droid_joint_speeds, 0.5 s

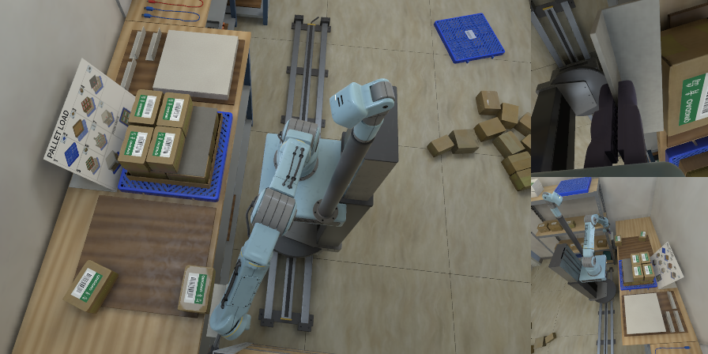R joints -81 52 -9 81 -20 54 155, 244 582 127, 20 -3 -98, 98 1 20, 2. Torso joints 591. Base. Camera 109 619 1391, 4 -39 -92, -99 -12 0

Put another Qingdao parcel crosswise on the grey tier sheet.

[0.28, 0.28, 0.28, -0.11, 0.18, -0.12, -0.17, 1.00, 0.002, 0.000, 0.000, 0.000]
